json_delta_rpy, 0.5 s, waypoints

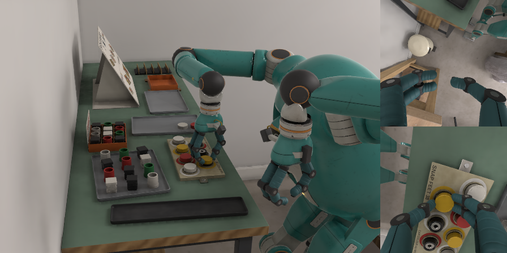R 379 -23 38, 4 2 -100, 95 32 4, 29, tips 0 -23 145, 12 23 146, -12 23 146. L 322 427 169, 0 0 -100, -93 -36 0, 22, tips 0 20 129, 12 -19 131, -12 -19 131. Base. Camera 665 1119 651, -18 -90 -40, -98 19 2

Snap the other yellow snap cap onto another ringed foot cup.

{"right": {"position": {"x": -1.7, "y": -0.5, "z": -12.6}, "rotation": {"roll": -0.8, "pitch": 1.9, "yaw": 0.0}, "grip": 0.11, "thumb": {"thumb_x": 0.0, "thumb_y": 20.4, "thumb_z": -8.1}, "index": {"index_x": 0.0, "index_y": -16.5, "index_z": -5.6}, "middle": {"middle_x": 0.0, "middle_y": -15.6, "middle_z": -5.4}}, "left": {"position": {"x": -0.1, "y": -0.2, "z": 0.2}, "thumb": {"thumb_x": 0.0, "thumb_y": -0.1, "thumb_z": 0.7}, "index": {"index_x": 0.0, "index_y": -0.1, "index_z": -0.1}, "middle": {"middle_x": 0.0, "middle_y": 0.2, "middle_z": -0.1}}, "base": {"forward": 0.0, "left": -0.2, "turn_left": 0.0}}
